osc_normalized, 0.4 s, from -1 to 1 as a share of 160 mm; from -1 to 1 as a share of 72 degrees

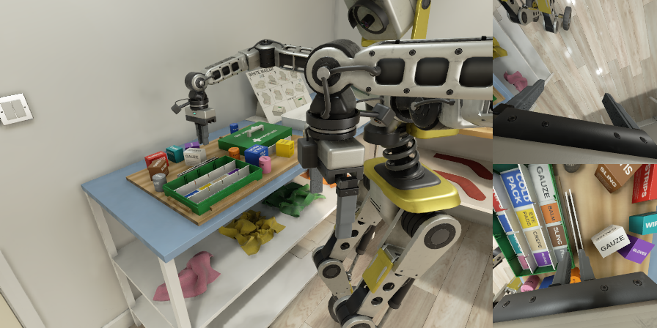R 537 -291 137, 3 3 -100, 67 -74 0, 15. L 305 343 247, 0 0 -100, 0 100 0, 110. Base. Camera 447 716 519, -5 -90 -44, -99 10 -9

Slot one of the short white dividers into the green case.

[-0.001, -0.206, -0.152, -0.019, 0.018, -0.001, 0.72, 0.000, 0.000, 0.000, 0.000, 0.000, 0.000, -1.00, 0.000, 0.000, 0.000]
